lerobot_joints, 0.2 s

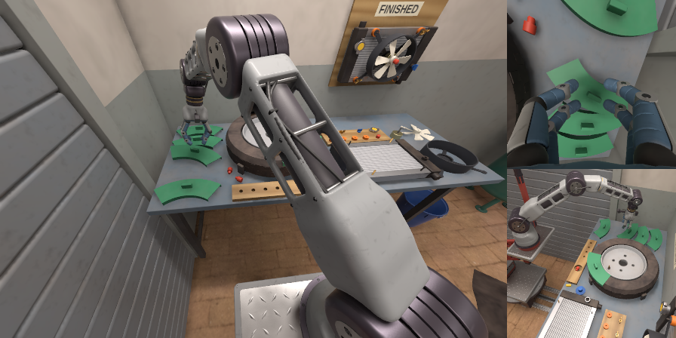R joints -25 54 59 13 70 -84, 914 355 121, -14 17 -97, -23 95 20, 36, tips 18 -26 147, 18 26 147, -18 26 146, -18 -25 147. Torso joints 379. Base. Camera 303 181 551, 69 -8 -72, -11 -99 0
{"j1.pos": -25.4, "j2.pos": 53.8, "j3.pos": 59.5, "j4.pos": 13.4, "j5.pos": 70.4, "j6.pos": -83.9, "grip.pos": 29, "thumb_x.pos": 18.4, "thumb_y.pos": -26.2, "thumb_z.pos": 146.7, "index_x.pos": 18.4, "index_y.pos": 26.2, "index_z.pos": 146.7, "middle_x.pos": -18.4, "middle_y.pos": 26.4, "middle_z.pos": 146.2, "ring_x.pos": -18.4, "ring_y.pos": -25.5, "ring_z.pos": 146.6, "t1.pos": 379.1, "forward.pos": 0.0, "left.pos": 0.0, "turn_left.pos": 0.0}

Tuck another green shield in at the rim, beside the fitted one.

{"j1.pos": -23.0, "j2.pos": 53.4, "j3.pos": 62.5, "j4.pos": 22.5, "j5.pos": 67.1, "j6.pos": -74.5, "grip.pos": 28, "thumb_x.pos": 18.4, "thumb_y.pos": -25.6, "thumb_z.pos": 146.7, "index_x.pos": 18.4, "index_y.pos": 25.9, "index_z.pos": 146.6, "middle_x.pos": -18.4, "middle_y.pos": 26.5, "middle_z.pos": 146.2, "ring_x.pos": -18.4, "ring_y.pos": -25.7, "ring_z.pos": 146.1, "t1.pos": 379.1, "forward.pos": -0.2, "left.pos": 0.0, "turn_left.pos": 0.0}
